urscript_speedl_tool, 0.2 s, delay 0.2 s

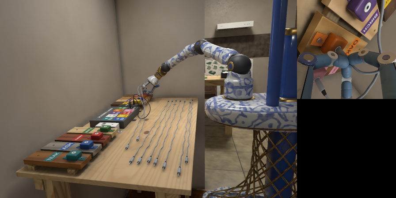R -59 310 1581, -72 70 3, -69 -72 7, 1, tips 0 -5 129, 9 5 133, -9 5 133. Base. Camera 395, -1 23 97, 100 6 0

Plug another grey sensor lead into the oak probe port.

speedl(in_tool([0.000, 0.024, -0.026, 0.00, 0.00, 0.00]), a=5)
rq_move(255)
set_thumb([0.000, 0.000, 0.000])
set_index([0.000, 0.000, 0.000])
set_middle([0.000, 0.000, 0.000])
set_base([0.000, 0.000, 0.00])
